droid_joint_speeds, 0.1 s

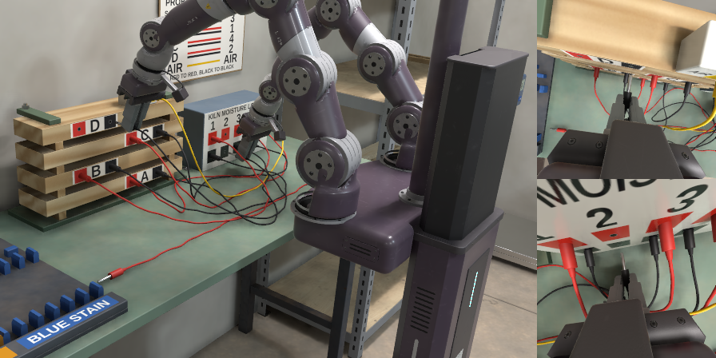R joints -7 38 -1 114 -20 7 26, 523 -144 49, 37 0 -93, 0 -100 0, 13. L joints 12 22 -8 106 7 37 -16, 521 269 221, 38 1 -93, 1 -100 0, 13. Torso joints 604. Base. Camera -514 1204 651, 53 -76 -37, -80 -60 7

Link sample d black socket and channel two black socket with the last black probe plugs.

[0.00, 0.12, -0.08, -0.13, 0.23, 0.10, -0.24, 1.00, 0.01, 0.12, -0.01, -0.13, 0.00, 0.02, -0.01, 1.00, 0.000, 0.000, 0.000, 0.00]
